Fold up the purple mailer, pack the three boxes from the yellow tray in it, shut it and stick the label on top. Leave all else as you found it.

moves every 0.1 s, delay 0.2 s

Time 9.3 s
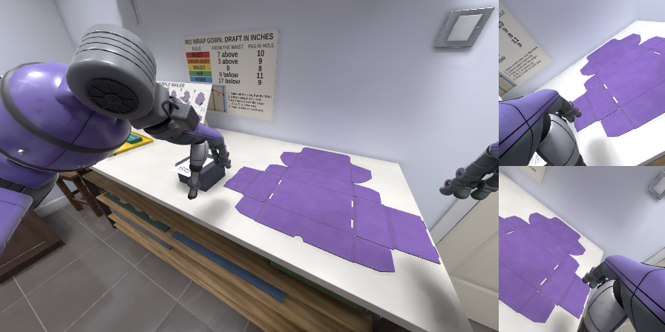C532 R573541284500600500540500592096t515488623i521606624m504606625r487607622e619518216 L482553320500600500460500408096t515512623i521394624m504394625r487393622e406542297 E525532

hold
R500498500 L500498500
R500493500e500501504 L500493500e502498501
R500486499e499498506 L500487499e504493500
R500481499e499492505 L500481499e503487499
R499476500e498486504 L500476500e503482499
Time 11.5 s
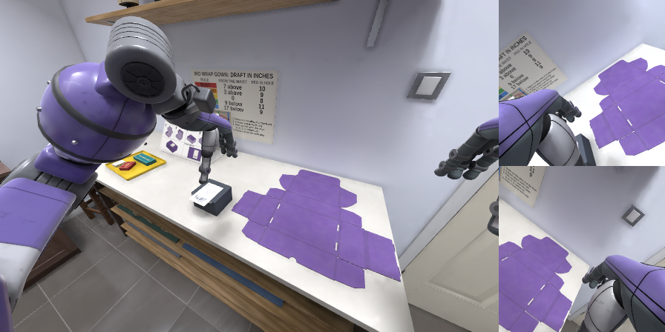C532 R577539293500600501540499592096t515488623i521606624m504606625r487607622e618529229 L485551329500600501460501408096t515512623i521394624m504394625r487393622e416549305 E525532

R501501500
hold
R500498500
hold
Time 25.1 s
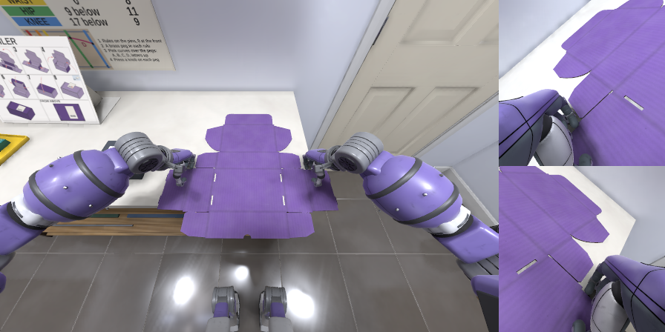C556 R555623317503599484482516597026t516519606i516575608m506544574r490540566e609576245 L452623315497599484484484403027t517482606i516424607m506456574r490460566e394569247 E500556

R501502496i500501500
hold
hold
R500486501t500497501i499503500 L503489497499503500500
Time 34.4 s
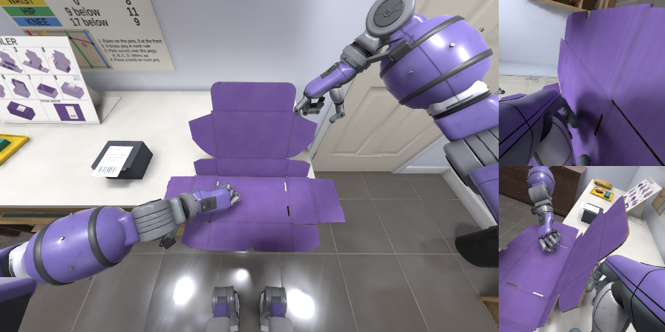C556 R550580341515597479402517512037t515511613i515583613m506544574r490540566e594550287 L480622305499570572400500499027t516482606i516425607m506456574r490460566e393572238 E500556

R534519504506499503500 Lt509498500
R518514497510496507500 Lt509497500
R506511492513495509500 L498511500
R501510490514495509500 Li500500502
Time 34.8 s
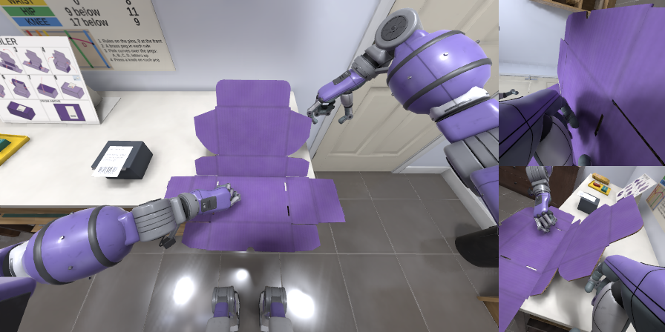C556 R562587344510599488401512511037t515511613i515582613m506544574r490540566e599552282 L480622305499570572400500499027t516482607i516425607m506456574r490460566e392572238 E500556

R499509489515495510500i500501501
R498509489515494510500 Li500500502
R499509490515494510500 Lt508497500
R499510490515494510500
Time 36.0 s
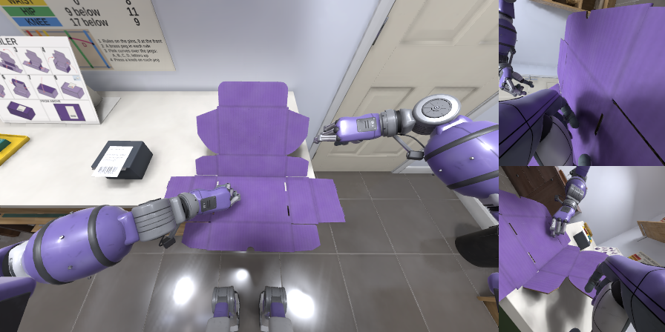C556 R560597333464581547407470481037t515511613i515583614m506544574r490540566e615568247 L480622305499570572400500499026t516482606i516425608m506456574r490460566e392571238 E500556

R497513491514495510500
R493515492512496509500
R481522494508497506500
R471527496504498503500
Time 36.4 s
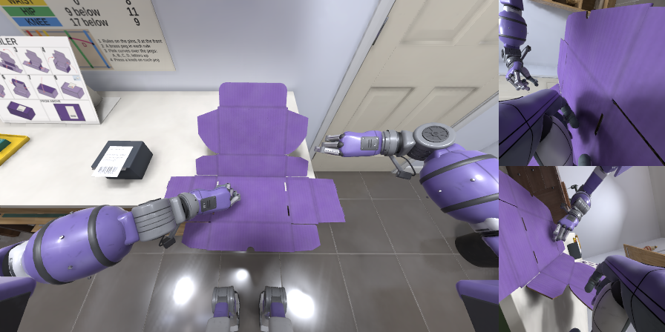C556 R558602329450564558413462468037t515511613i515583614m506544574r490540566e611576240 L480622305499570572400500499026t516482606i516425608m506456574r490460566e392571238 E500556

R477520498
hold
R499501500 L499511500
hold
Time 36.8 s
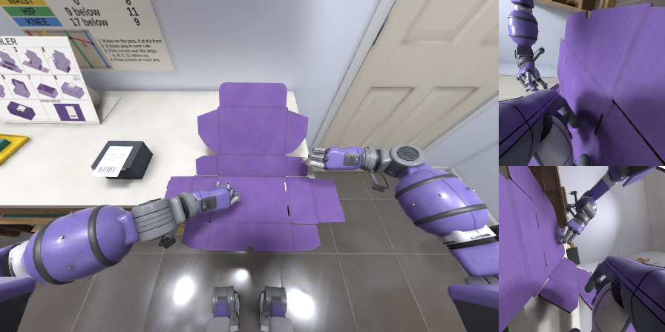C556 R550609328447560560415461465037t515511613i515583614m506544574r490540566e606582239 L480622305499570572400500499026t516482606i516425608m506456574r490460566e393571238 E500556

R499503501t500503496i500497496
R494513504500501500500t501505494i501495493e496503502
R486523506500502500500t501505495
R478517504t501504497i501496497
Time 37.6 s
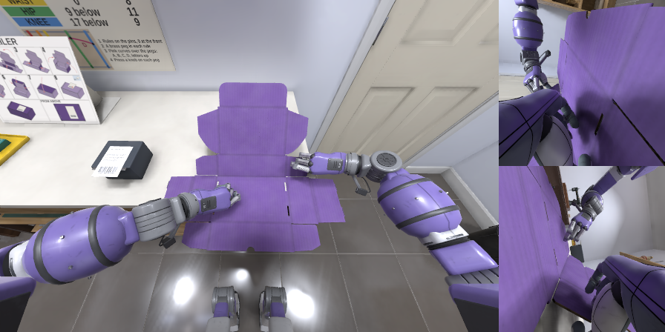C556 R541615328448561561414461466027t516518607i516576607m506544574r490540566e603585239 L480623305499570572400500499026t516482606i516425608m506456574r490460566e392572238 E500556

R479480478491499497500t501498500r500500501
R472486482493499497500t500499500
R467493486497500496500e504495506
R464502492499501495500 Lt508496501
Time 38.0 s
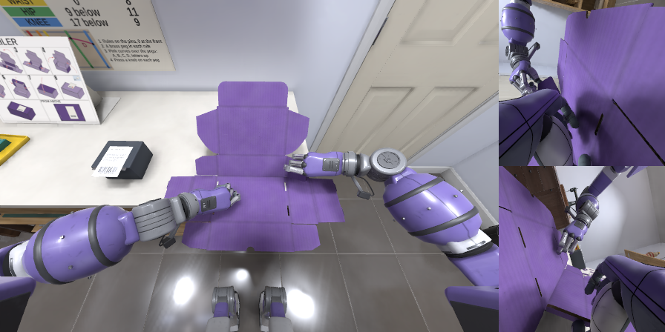C556 R533607318452570553412462470026t517518607i516575607m506544574r490540566e609579238 L480623305499570572400500499026t516482606i516425608m506456574r490460566e392572238 E500556

R464510498500502493500
R466515505500503492500t500501499
R471518512500503491500 Li500499502
R480516515500503493500
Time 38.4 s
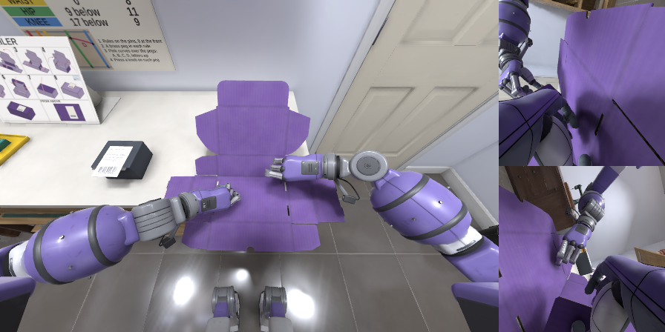C556 R518609316461575553408471473027t516518607i516575607m506544574r490540566e605581243 L480622305499570572400500499026t516482606i516425608m506456574r490460566e392572238 E500556

R489512514500502495500
R500502502500500500500
R511491491500498504500
R525483486500497508500
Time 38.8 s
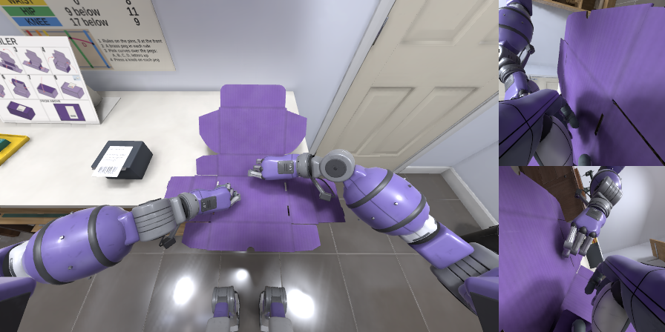C556 R512614320468578554406478476026t516519606i516575607m506544574r490540566e600584248 L480622305499570572400500498026t516482606i516425608m506456574r490460566e393572238 E500556

R535479489500496510500
R541477501500497510500 L499508500t508496500
R538476514499498508500 L499504500
R525474521498501506500 L499494501497499500500
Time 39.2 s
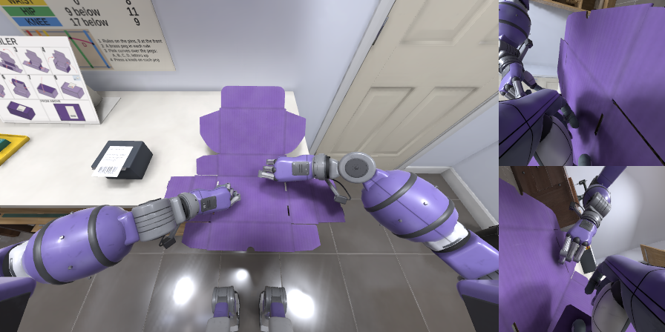C556 R523606315457573552410467472026t516519606i516575607m506544575r490540566e610578241 L480622305499570572400500498026t516482607i516425608m506456574r490460566e392571239 E500556

R508474518497505504500 L500485501494497499500i501500501
R494485498494512505500 L501482503487495498500t502499500i500501499
R486498477490518507500 L502486504480493497500t495502500i500501498
R483506464488521508500 L503491505477492497500t493503500
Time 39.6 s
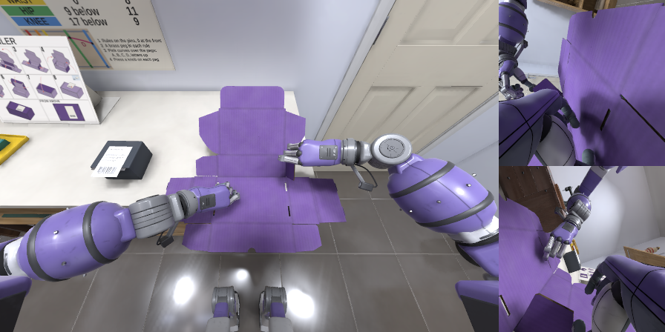C556 R531596322453572552412459477026t516519606i516575607m506544575r490540566e612575241 L480618304497574567400500496023t523478607i517424609m506456574r490460566e392569242 E500556

R482506463489521508500e510492469 L502493505477491497500
R480505463489520509500e493513460 L502494506476491496500t497502500
R480504465489519510500e470535447 L502495506476492496500
R483509472488521509500e451545438 L502495507476492496500
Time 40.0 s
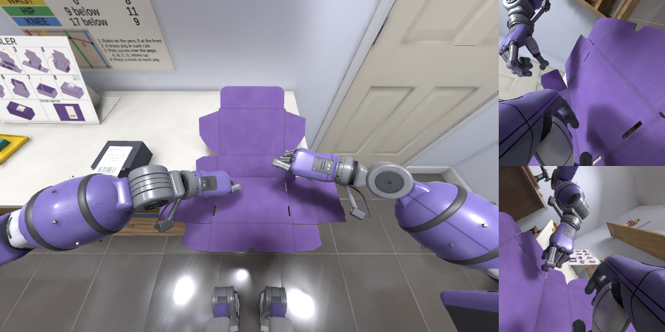C556 R524598308461576552415449510026t516519606i516575607m506544575r490540566e614574227 L481615306495592539401502484025t517481607i516425608m506456574r490460566e394567252 E500556

R486519481488523508500e436544439 L501495507475491496500
R486527490487524508500e426537444 L501496505479493497500
R486532496487523509500e420528452 L501498503489496499500
R489526499490517507500e438515469
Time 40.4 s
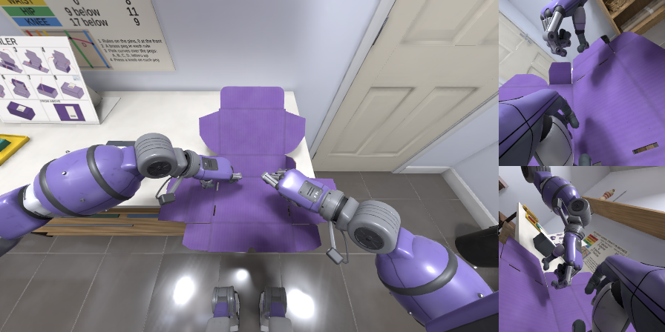C556 R517603297466580550431443544026t516519606i516575607m506544575r490540566e590591202 L481613307498600505404500471026t516481607i516425608m506456574r490460566e397565260 E500556

R494515499494509503500e466507485 L500501499
R498504500e490501497
Re499500500
R500500500500500500500
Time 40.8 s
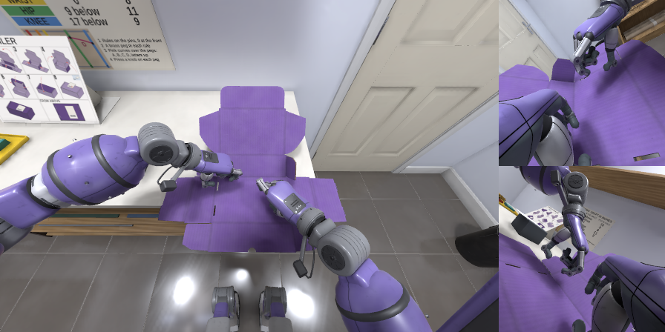C556 R514612296470583547446445563026t516519606i516575607m506544575r490540566e574595193 L482613307499600500405499469026t516481607i516425608m506456574r490460566e398566260 E500556

hold
B499500500
B491500499
B477500498
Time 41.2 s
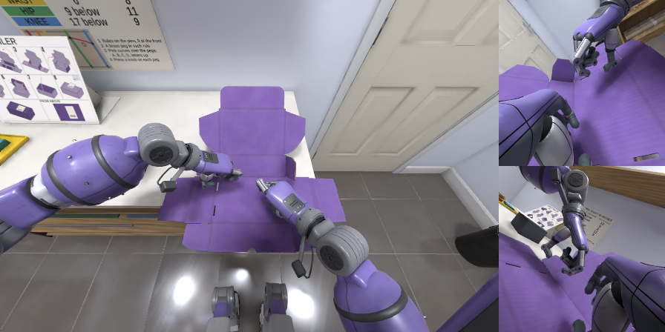C556 R514612296470583547446445563026t516519606i516575607m506544575r490540566e574595193 L482613307499600500405499470026t516481607i516425608m506456574r490460566e398566260 E500556

B461500497
B449500496
B444500496
R500500500 B446500496
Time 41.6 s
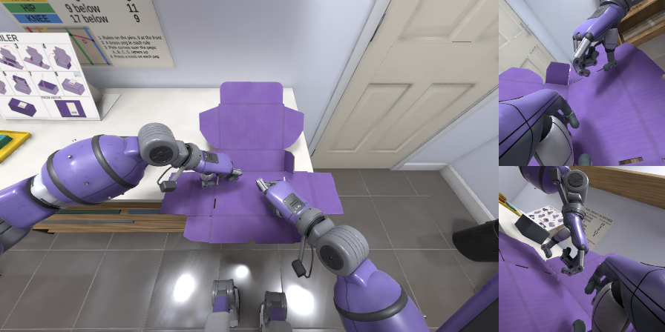C556 R514612296470583547446445563026t516519606i516575607m506544575r490540566e574595190 L482613307499600500405499470026t516481607i516425608m506456574r490460566e398566257 E500556

B454500497
B467500497
B484500499
hold
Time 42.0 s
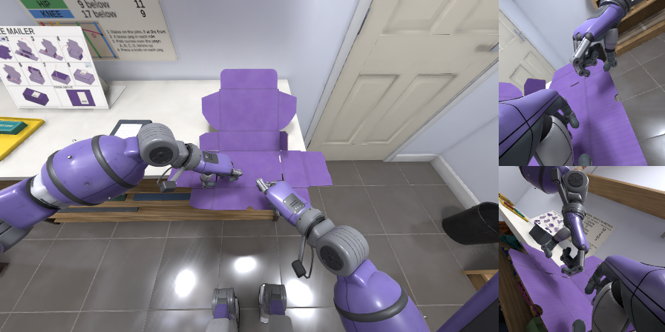C556 R514612297470583547446444563026t516519606i516575607m506544575r490540566e574595194 L482613307499600500405499470026t516481607i516425608m506456574r490460566e398566261 E500556

hold
hold
hold
hold
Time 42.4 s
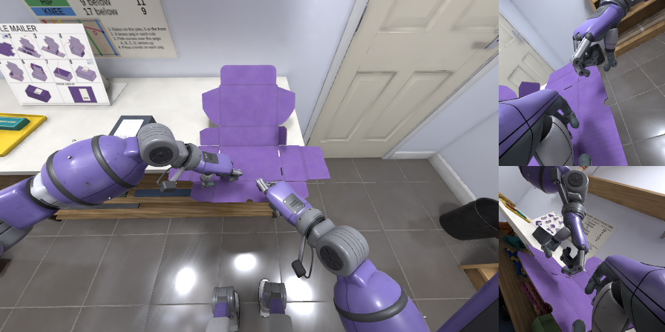C556 R514612296470583547446445563026t516519606i516575607m506544575r490540566e574595193 L482613307499600500405499469026t516481607i516425608m506456574r490460566e398566260 E500556

hold
hold
hold
R498513499497504502500 L509500518
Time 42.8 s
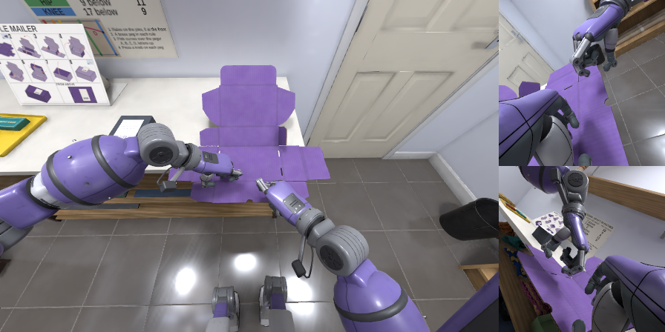C556 R514612296470583547446445563026t516519606i516575607m506544575r490540566e574595193 L482613307499600500405499470026t516481607i516425608m506456574r490460566e398566260 E500556

R496527500495507505500 L517501537500499500500
R496533506496506504500 L523501547500499499500
R499531512 L522502548
R500518519 L522501547501499499500
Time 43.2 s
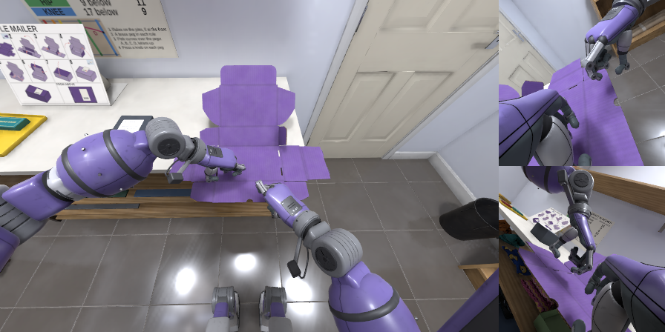C556 R513619296469584545452445569026t516519606i516575607m506544575r490540566e569596192 L486614317499600500405499469026t516481607i516425607m506456574r490460566e406568269 E500556

R500505522 L522502545
R500499518 L520506542501499500500
R500499510 L517511536500499500500
L510519522
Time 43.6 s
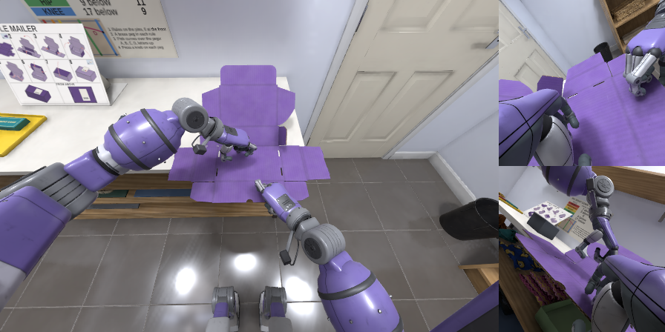C556 R512625304469584545453446569026t516519606i516575607m506544575r490540566e569599199 L495614336500600500405500468026t516481607i516425607m506456574r490460566e421569280 E500556

R500499500 L503526508501499500500
R500494500500499500500 L500526501
R500487501500498500500 L499520500
R500476505500497500500t501500500 L499513500
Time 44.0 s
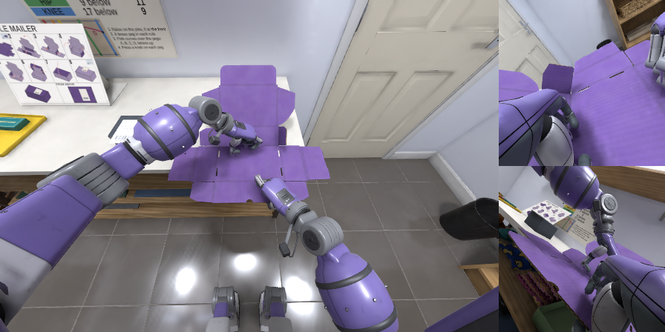C556 R512625306469584545453446570026t516519606i516575607m506544575r490540566e569599200 L498623344500600499406500467026t516481607i516425607m506456574r490460566e428571282 E500556

R499470510500495500500 L499513499
R499467518500495500500t500501500e503507527
R499470525500496500500e501508534
R499477531500497500500e498508539 Li500499502
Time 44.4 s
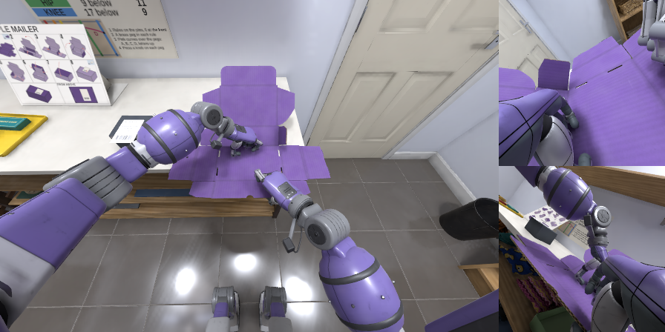C556 R512614309467584543448446566028t518517607i516575607m506544575r490540566e571601208 L498624345500600501406500467025t516481606i516425607m506456574r490460566e429572283 E500556

R499485535t498503499 Li499499502
R499494538497499498500
R498502537493500495500 Lt499501501
R498507531491500493500t497504498 Li499498503
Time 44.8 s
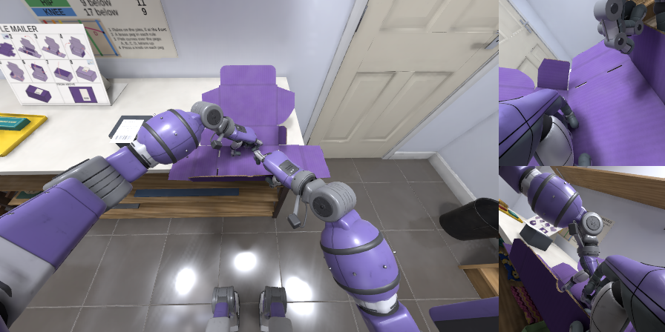C556 R512607320466584542446446565028t518517608i516575607m506544575r490540566e570603224 L499624345500600501406500466025t517481606i516425606m506456574r490460566e429572283 E500556

R499509524492500493500
hold
R501502502500500500500t497502499 Lt499501501
R501496485506500505500 Li499497503
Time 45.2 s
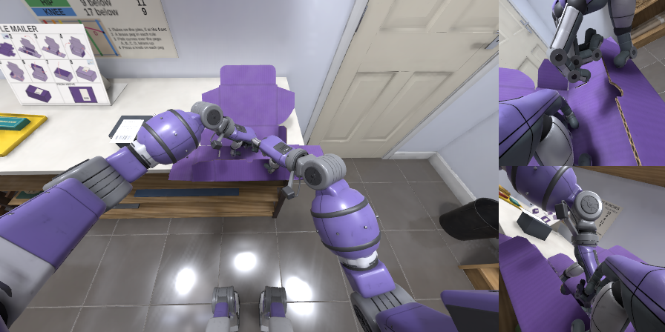C556 R511610330474591532442458570025t517519606i516575607m506544575r490540566e567603236 L499624345500600501406501466025t516481606i516426607m506456574r490460566e429572283 E500556

R502491471510500509500t498500500
R503496462508500507500
R505504461503499505500t500498501 Li499496503
R518504470496496507500e532487471
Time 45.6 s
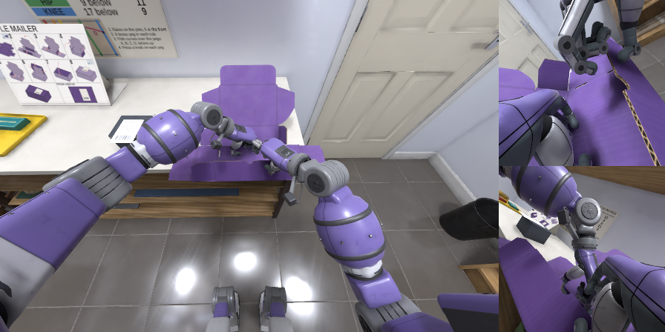C556 R512607322467585540446448566024t515521605i516575607m506544575r490540566e571603222 L499624345500600501406501466025t516481606i516426607m506456574r490460566e429572283 E500556

R533500480490491511500t501499501e555478491
R545498490487488514500e566470506
R552501496485487515500t501499500e556471510
R554504501484488514500e536478513 Li499495503
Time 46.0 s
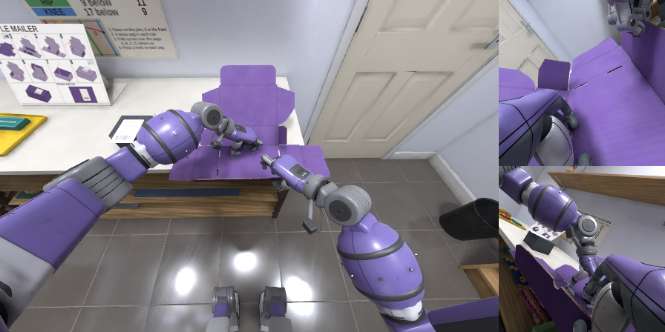C556 R523607309451583527446447566025t515519606i516575607m506544575r490540566e590595216 L499624345501600501406501466025t516481606i516426607m506456574r490460566e429572283 E500556

R554506503484487514500e522485518
R556508504484487515500 Lt499502502
R555508504485487514500
R536505502490491510500
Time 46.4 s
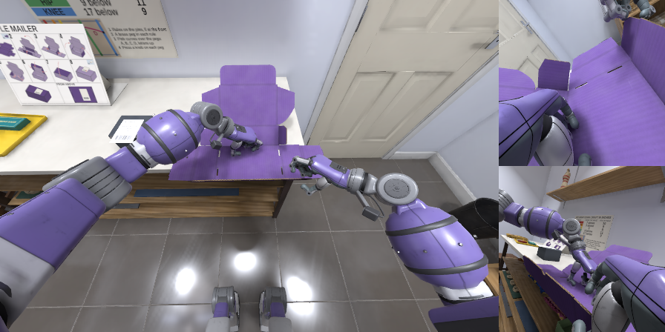C556 R545610309433575499445451567026t516518606i516575607m506544575r490540566e601588223 L499624345501600501406501466025t516481606i516426607m506456574r490460566e429572283 E500556

R514502501 Li499494504
Lt498502502
R499501501
hold
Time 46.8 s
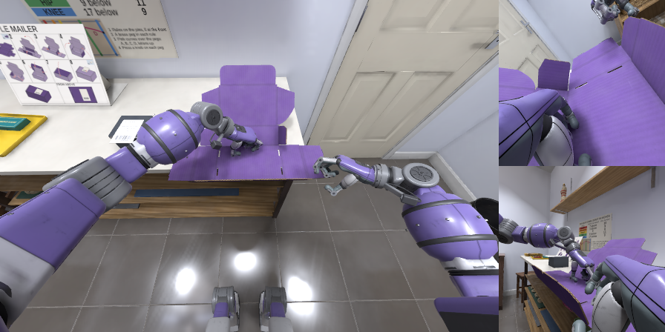C556 R554610309428568488444452567026t516518606i516575607m506544575r490540566e603587228 L499624345501600501406501466026t516481606i516426607m506456574r490460566e429572283 E500556

hold
R500501502 Li498493504
R500502503
Li498492504
hold
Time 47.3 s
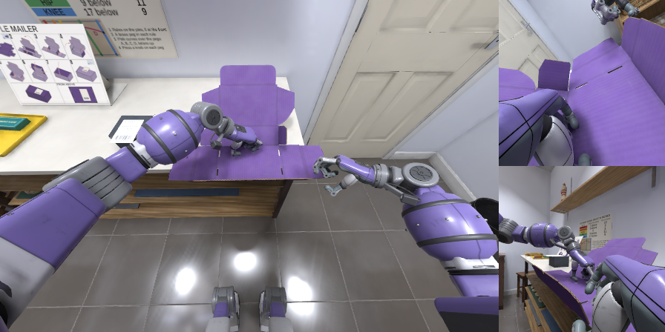C556 R554610309428568488443452567026t516518606i516575607m506544575r490540566e603587229 L499624345501600501406501466026t516481606i516426607m506456574r490460566e429572283 E500556

hold
R486504510
R473507517499499500500 Li498491504
R467505515
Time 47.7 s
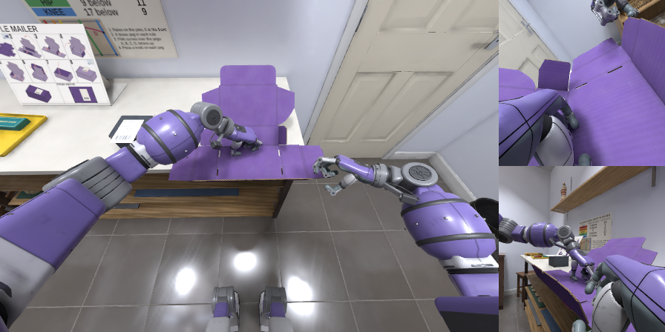C556 R552611310428568488443452567026t516518606i516575607m506544575r490540566e602587230 L499624345501600501406501466026t516481606i516426607m506456574r490460566e428572283 E500556

R469501511500498499500
R477493516501494498500
R482488526502488497500
R482486530503485496500t502500500 Li498491504
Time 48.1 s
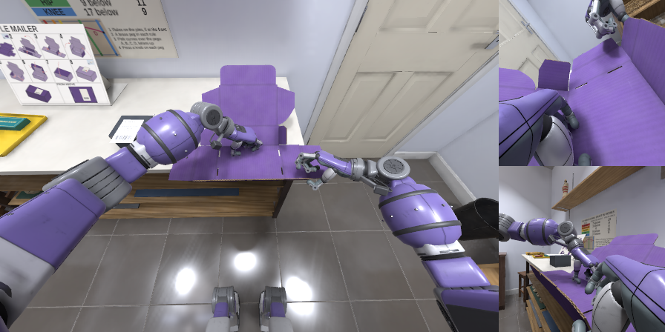C556 R539610317430569483438453563026t516518606i516575607m506544575r490540566e597590238 L499624345501600501406501466025t516481606i516425607m506456574r490460566e428572283 E500556

R475488527503483495500
R468493520502482495500 Li498490504
R464499514500482495500t501501500
R464506505499482493500t500501500 Lt498503502
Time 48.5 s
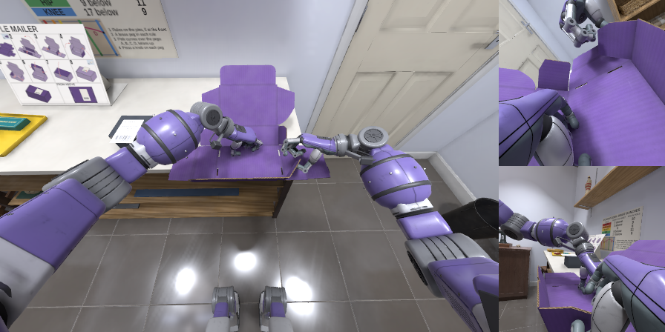C556 R528607326441574469422456543027t518518606i516575607m506544575r490540566e590586259 L499624345501600501406501466025t516481606i516425607m506456574r490460566e428572283 E500556

R464511498499482491500t499501500
R468515490499482489500t498501500
R473515485500482489500t498501500
R480513483500485490500 Li498490504
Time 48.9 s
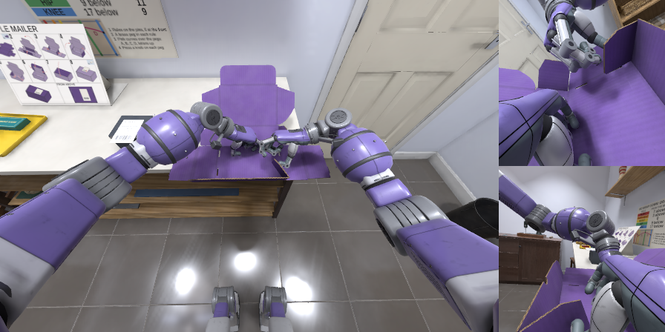C556 R516610324458579456409466524026t517519606i516575607m506544575r490540566e579583273 L499624345501600501406501466026t516481607i516425607m506456574r490460566e428572283 E500556

R488510485500490493500t499500500
R499503497500499499500 Li498489503
R509496511500507505500
R521489521500515510500
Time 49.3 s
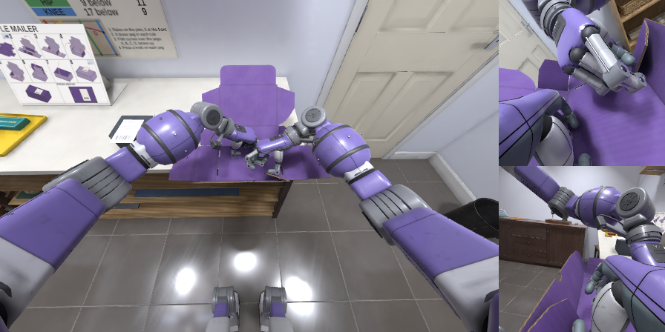C556 R511614318473583451404475510025t516519606i516575607m506544575r490540566e576583275 L499624345501600501406501466026t516481607i516425607m506456574r490460566e429572283 E500556

R530484522500520512500
R538481514501522512500t500499501 Lt499504502
R542479505501522511500t501499500e535506463 Li499492504
R534472493501516507500e535502464
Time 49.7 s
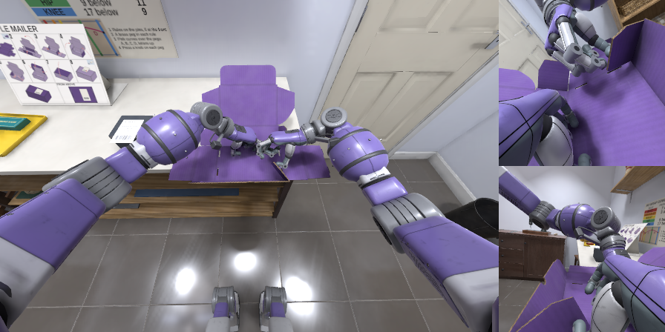C556 R521608326450577462414461533026t515519606i516575607m506544575r490540566e583584268 L499624345501600501406501467027t516481607i516423607m506456574r490460566e428572282 E500556

R524467485502508503500 Lt500499500i500499501
R527479487507502501500 Lt501496499i501504499m500500498r500500498
R537495494512498500500 Lt501494499i501506499m500500497r500500497
R546508500515496499500 Lt501494499i501507499m500500497
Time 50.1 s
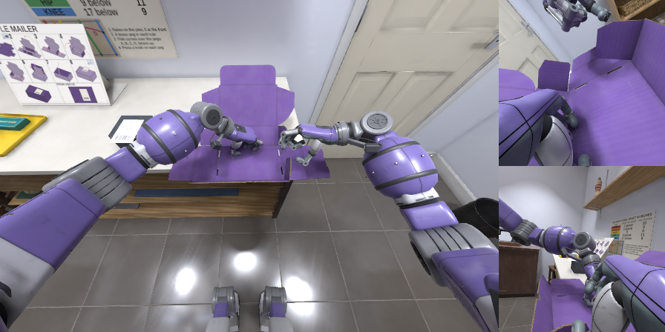C556 R536596321440576476423452542026t517518606i516575607m506544575r490540566e596584256 L499624345501600501406501467026t516481606i516424607m506456573r490460565e429572283 E500556

R550514502517496499500 Lm500500497r500500497
R551516503518496499500 Lt500497500m500500497r500500497
R552517503519495498500 Lt500498501i499499501m500500497
R552517503519495498500 Lt500499501m500500497r500500497
